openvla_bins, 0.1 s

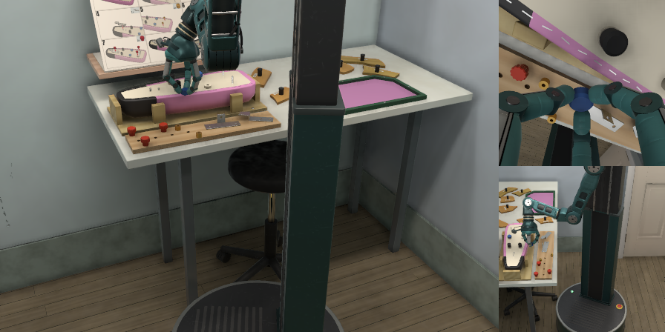R -188 -228 1677, 1 87 49, 93 -19 31, 19, tips 0 -17 151, 14 8 151, -16 9 151. Base. Camera 1549, 1 -87 -49

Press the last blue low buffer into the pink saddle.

137 118 138 127 137 133 34 128 128 128 128 128 128 128 128 128 128 128 128
